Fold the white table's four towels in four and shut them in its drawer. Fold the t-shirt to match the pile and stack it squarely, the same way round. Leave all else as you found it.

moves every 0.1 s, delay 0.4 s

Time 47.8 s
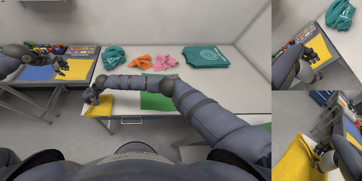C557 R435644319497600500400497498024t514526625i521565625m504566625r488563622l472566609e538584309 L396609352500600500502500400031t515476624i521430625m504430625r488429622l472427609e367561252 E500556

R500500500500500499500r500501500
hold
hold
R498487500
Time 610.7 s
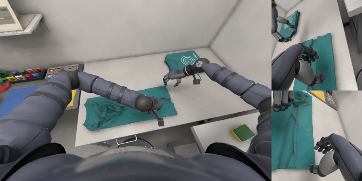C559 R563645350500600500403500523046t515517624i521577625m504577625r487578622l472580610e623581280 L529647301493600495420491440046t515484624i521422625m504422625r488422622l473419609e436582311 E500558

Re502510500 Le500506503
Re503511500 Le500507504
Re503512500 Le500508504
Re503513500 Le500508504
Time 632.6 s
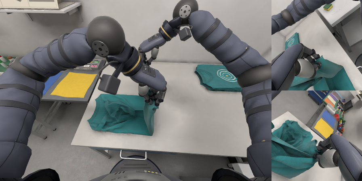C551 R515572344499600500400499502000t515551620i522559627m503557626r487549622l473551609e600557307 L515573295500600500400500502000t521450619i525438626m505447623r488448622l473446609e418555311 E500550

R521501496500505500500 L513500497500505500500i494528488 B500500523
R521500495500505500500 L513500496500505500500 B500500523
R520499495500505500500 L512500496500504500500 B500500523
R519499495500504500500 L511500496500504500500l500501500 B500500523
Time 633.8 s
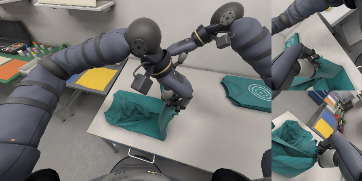C551 R542573338500600501403500522000t515551620i522559627m503557626r487549622l473551609e621559290 L531574291500600500403500523000t521450620i524438627m505448623r488448622l473447609e436555315 E500550

R513500495500503500500 L508500496500503500500t502471481 B500500513
R512500495500503500500 L507500497500503500500i498530487 B500500512
R511500495500503500500 L507499497501503500500l500501500 B500500511
R509499495500502500500 L506499497501502500500 B500500509
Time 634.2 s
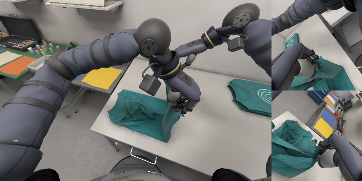C551 R549573336500600501404499528000t515551620i522559627m503557626r487549622l473551609e626559284 L535574289500600499404500528000t519450620i522438627m503448623r488449622l473447609e441555315 E500550

R508499496500502500500 L505500497500502500500 B500500507
R508500496500502500500 L504500497500502500500 B500500506
R506500497 L503500498500502500500 B500500505
R504500498499501500500 L503500498 B500500503
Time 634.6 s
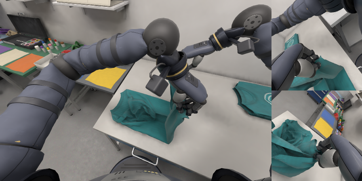C551 R554573334499600501405499532000t515551620i522559627m503557626r487549622l473551609e629559279 L538573288500600500405500533000t519450620i521437627m503448623r488449622l473447609e445555316 E500550

R504500498
R504500498500501500500 L502500499500501500500
hold
R501500499 L501500499
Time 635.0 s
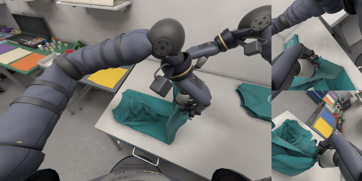C551 R557573333499600501406499534000t515551620i522559627m503557626r487549622l473551609e631559276 L540574287500600500406500535000t519450620i521437627m503448623r488449622l473448609e447555316 E500550

L500500499
hold
hold
hold
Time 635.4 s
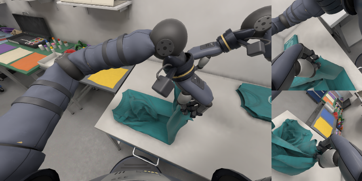C551 R558573332499600501407499536000t515551620i522559627m503557626r487549622l473551609e632559275 L541574287500600500407500536000t519450620i521437627m503448623r488449622l473448609e448555316 E500550

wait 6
E493503
E483507
E477509
hold
hold
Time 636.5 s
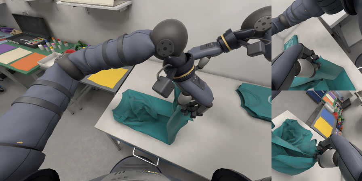C551 R558573332499600501406499535000t515551620i522559627m503557626r487549622l473551609e632559275 L541574287500600500407500536000t519450620i521437627m503448623r488449622l473448609e448555315 E500550

hold
hold
hold
hold
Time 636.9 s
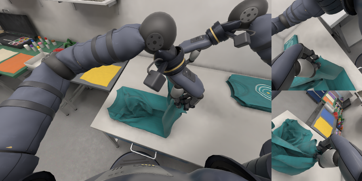C553 R550572336499600500404499528000t515551620i522559627m503557626r487549622l473551609e628558285 L536573290500600500404500529000t519450620i521437627m503448623r488449622l473448609e441554311 E495552

hold
R494503501500500499500 L494503502500500499500
R487507503 L486507504
R479512506499500498500 L479511506499500498500
R474515507499500497500 L475514508499500497500
R473516507499500497500 L473515509499500497500
R474516507499501497500 L474516508499500497500
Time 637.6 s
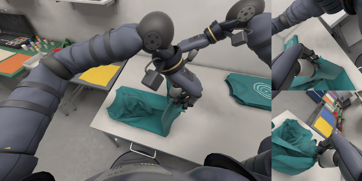C553 R548573337500600501404500528000t515551620i522559627m503557626r487549622l473551609e627558287 L535574290501600500404501528000t519450620i521437627m503448623r488449622l473448609e439555311 E495552

R475516507499501497500 L475516507499500497500
R475516507499500497500 L475516508499501498500
R475517507500500497500 L475517508499501498500
R476518507500500497500 L476518507499500497500
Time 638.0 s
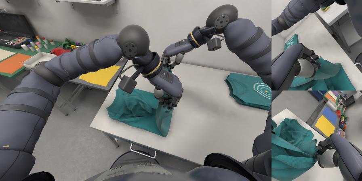C553 R539579339504600499404504527000t515551620i522559627m503557626r487549622l473551609e621560294 L525579293504600499404505528000t519450620i521437627m503448623r488449622l473448609e428562308 E495552

R477518507499500497500 L477518507499500497500
R477518507499500497500 L477518507499500498500
R477519506499500497500e479504514 L477519507499500497500
R477520507499500497500e480502513 L477519507499500497500
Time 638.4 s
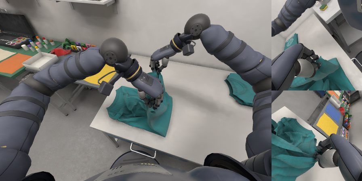C553 R528587342508600497404509528000t515551620i522559627m503557626r487549622l473551609e612563302 L514587296509600497405509529000t519450620i521437627m503448623r488449622l473448609e415571303 E495552

R477520507500500497500e479504512 L477520507499500497500
R477520507500500497500 L477520507499500497500
R478520506500500497500 L478521507499500497500
R479521506499500497500 L479521507499500497500
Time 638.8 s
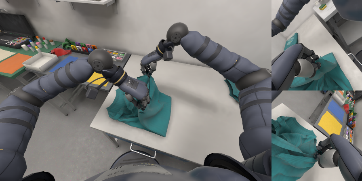C553 R518595345513599495405514528000t515551620i522559627m503557626r487549622l473551609e603565309 L504595299514599496405514528000t519450620i521437627m503448623r488449622l473448609e404579294 E495552

R479521507499500497500 L479521507499500497500
R480521506500500497500 L479521506499500497500
R484517505500500498500 L484518505
R489511503500500498500 L489512503500500499500
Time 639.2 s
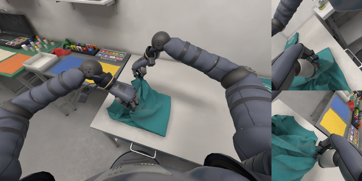C553 R508604348518598494406519528000t515551620i522559627m503557626r487549622l473551609e593568314 L494604302518598495406519528000t519450620i521437627m503448623r488449622l473448609e395585284 E495552

R495505501 L495506501
R499501500
hold
hold
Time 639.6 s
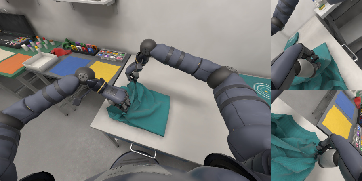C553 R500613351523597493407524527000t515551620i522559627m503557626r487549622l473551609e584571317 L486613305523597493407524528000t519450620i521437627m503448623r488449622l473448609e389588276 E495552

hold
hold
hold
hold
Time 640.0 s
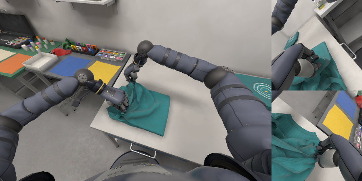C553 R498614351524597493407525527000t515551620i522559627m503557626r487549622l473551609e581571318 L484614305523597493407524528000t519450620i521437627m503448623r488449622l473448609e388589275 E495552

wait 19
R495504502499500499500 L495503501500500499500
R490508504499500497500 L490507502499500498500
R486511506498500495500 L485511502499500498500e491500489
R483513508498500493500 L483513502499500498500e490500487
R482515508498500492500 L483514503499500497500e491502486
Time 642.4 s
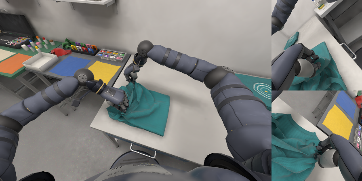C553 R498614351524597493407525527000t515551620i522559627m503557626r487549622l473551609e581571318 L484615305523597493407524528000t519450620i521437627m503448623r488449622l473448609e388589275 E495552

R483514507499500493500 L484514503499500497500
R485514506499500493500 L485513502499500497500
R486514506498500493500 L487512502499500497500
R487514506498500493500 L487512502499500498500
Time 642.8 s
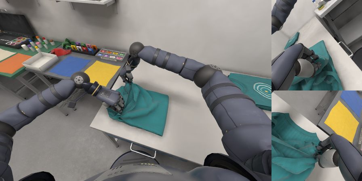C553 R492620354532594490409533526000t515551620i522559627m503557626r487549622l473551609e572571320 L478619306526596492408528527000t519450620i521437627m503448623r488449622l473448609e385589270 E495552

R487514506498500493500 L488512502499500498500
R487514505498500493500 L489512502499500497500
R489514504498500493500 L490511501499500497500
R492511503499500494500 L492508502500500498500
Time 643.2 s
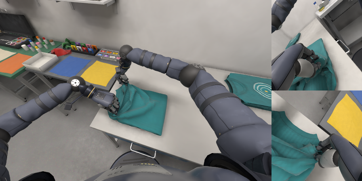C553 R485626356542590487414544525000t515551620i522559627m503557626r487549622l473551609e558571321 L472625307531595491409532527000t519450620i521437627m503448623r488449622l473448609e383591265 E495552

R495507502500500496500 L495506501500500498500
R498503501500500498500
hold
hold
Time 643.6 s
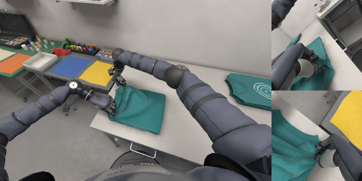C553 R481632358551584484419554524000t515551620i522559627m503557626r487549622l473551609e543572319 L467630308535593489411536526000t519450620i521437627m503448623r488449622l473448609e382592261 E495552

hold
hold
hold
hold
hold
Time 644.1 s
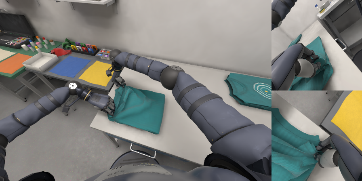C553 R480633359554583484421556523000t515551620i522559627m503557626r487549622l473551609e538572318 L466631308536593489411538526000t519450620i521437627m503448623r488449622l473448609e381593260 E495552

R500496500t505525484i497474488m502488494r500501500l500501500 L500498500t502475484i499528488m501506497r500499500l499499500
R499493500500500501500t503510494i498483493m502493496r500504500l499504500 L500495500500500501500t499490495i499519493m501501499r500496500l499496500
R498491501501500503500t500484503i499502498m501507499r500516500l499513500 L499493500501500503500t497516503i500500498m501487502r500486500l498487500
R498490501502500505500t499485504i498500499m500502499r500508500l500508500 L497492501501500504500t497516504i501503498m501493502r500492500l501493500
R497490501502500505500t500474505i498509499m500510500r500513500l501513500 L496491501501500504500t496527505i500495499m501484502r500491499l501490500
R496491501501500505500t500486503i499505500m500504500r500503500l501505500 L496491501501500504500t497514503i500497500m500494501r500497500l501496500
R496492501501500506500t500486501i500511500m500510500r500510500l500511500 L496491501501500504500t499513500i500490500m500489500r500490500l500488500
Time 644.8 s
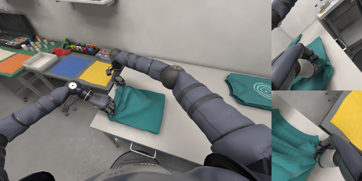C553 R480631359553583484420556524000t516550620i523559627m504557626r487550622l472552609e538571318 L467630308536593489411537526000t518450620i520437627m503448623r488448622l472447609e381592261 E495552

R498492501502500506500t500499500i500502500m500502500r500503500l500503500e511495504 L496492501501500504500t500501500i500498500m500499500r500496500l500496500
R499492500502500505500t500493499i500509500m500509500r500510500l500510500e511496503 L498492501501499504500t501507499i500491500m500492499r500490500l500490500
R501491500502500505500t500499500i500502500m500502500r500503500l500503500 L499491500501498503500t500502500i500497500m500498500r500496500l500497500
R501491499501500506500t500493500i500507500m500507500r500507500l500507499 L499492500501497503500t500506500i500493500m500494500r500493500l500493500
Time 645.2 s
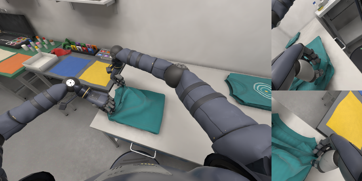C553 R478627359547587486416549525021t515528625i521564625m504565625r487564622l473566610e542570319 L465626308530595491409531527023t515473625i521435625m504434626r488437621l473435609e380590262 E495552

R502491499501500505500t500497500i500502500m500502500r500502500l500502499 L499492500501496504500t500503500i500497500m500498500r500497500l500497500
R502491499502500505500t500495500i500504500m500504500r500504500l500505500 L500491500501497504500t500504500i500496500m500496500r500496500l500496500
R502491500502500505500l500503500 L500492500501497503500t500503500r500497500l500497500
R503491499501500505500i500503500m500503500r500503500l500503500 L500492499501497503500i500498500
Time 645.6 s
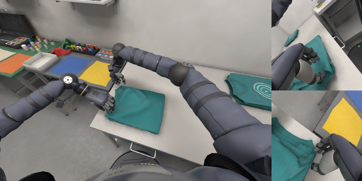C553 R477624359539591489412541526035t515522624i521572625m504572625r487572622l472574610e547569320 L463623309525597493407526526036t515478624i521428625m504427625r488428622l473425609e379587262 E495552

R503491499501500506500t500498500i500503500m500503500r500503500l500502500 L500492500501497504500t500502500i500498500m500498500r500498500l500498500
R504491499502500506500 L500492500501497504500
R505492498502500505500t500498500i500502500m500502500l500502500 L500492499500497503500t500502500i500498500m500498500r500498500l500498500
R505492498501500505500 L500492499501497503500l500499500
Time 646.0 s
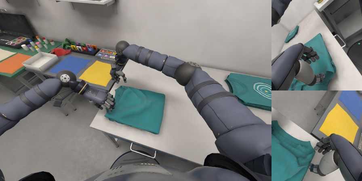C553 R478620359532594491410533527043t515518625i521575625m504576625r487576622l472579609e553569321 L463619309520598495404520522043t515482624i521424625m504424625r488423622l473421609e378585262 E495552

R505491498501500505500t501498500i500502500m500501500r500502500 L500493499501497504500t500502500i500498500m500498500r500498500l500498500
R506491498501500505500l500501500 L500493500501497504500
R507492498501500505500t500498500m500501500 L500492500501497503500e498492502
R506494498501500504500t500499500 L501494499500497503500
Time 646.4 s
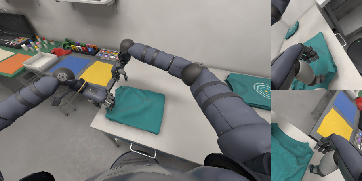C553 R479616359524597494407525527048t514516625i521578625m504579625r487579622l472581609e560570321 L462616309514599497403515517047t515484624i521422625m504422625r488421622l473419609e377582263 E495552

R504496499501500503500 L501496499
R502498500
hold
hold
